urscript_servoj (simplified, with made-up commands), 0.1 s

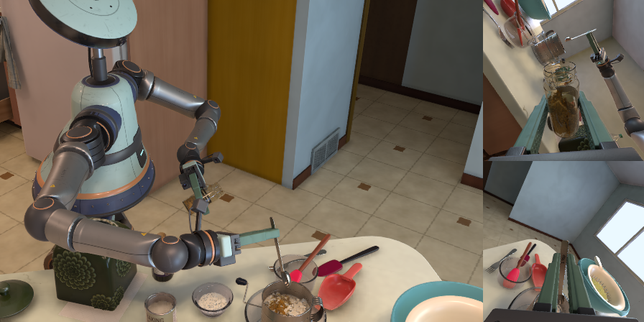R joints 96 91 -94 75 -13 51 -110, 518 -501 258, 83 55 -13, 54 -69 48, 10. L joints 63 16 -93 115 -14 -27 -34, 343 -209 121, 29 -95 -9, -32 -18 93, 44. Torso joints 366. Camera 483 -1457 982, -3 86 -50, 100 5 4
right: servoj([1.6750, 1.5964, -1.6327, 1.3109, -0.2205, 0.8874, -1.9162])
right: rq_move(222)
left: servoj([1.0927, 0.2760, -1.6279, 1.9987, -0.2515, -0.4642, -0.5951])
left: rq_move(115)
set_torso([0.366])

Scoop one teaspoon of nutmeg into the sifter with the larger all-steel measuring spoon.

right: servoj([1.7159, 1.5356, -1.5695, 1.2833, -0.5143, 0.9564, -1.7103])
right: rq_move(255)
left: rq_move(146)
